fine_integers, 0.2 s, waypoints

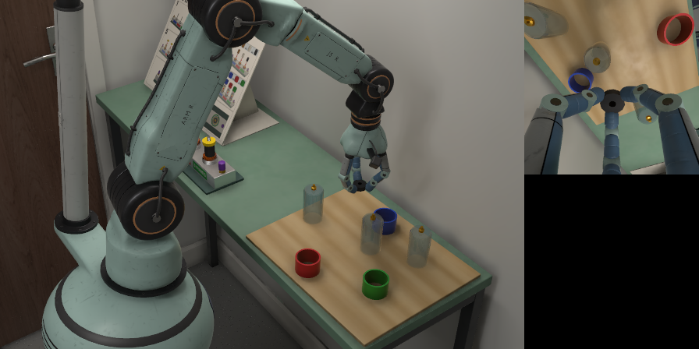R 430 -82 1017, 0 -1 -100, -56 83 0, 23, tips 0 -18 146, 18 10 146, -17 10 146. Base. Camera -465 -1045 1991, 45 67 -59, 83 -56 -1
43000,-8156,101728,9178,-29978,63,2296,0,-1833,14613,1777,997,14559,-1707,991,14588,0,0,0

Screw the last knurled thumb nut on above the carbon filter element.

41350,-2923,101728,12868,-28535,-31,801,0,-627,14080,272,197,13833,-175,119,13767,-9,11,-1
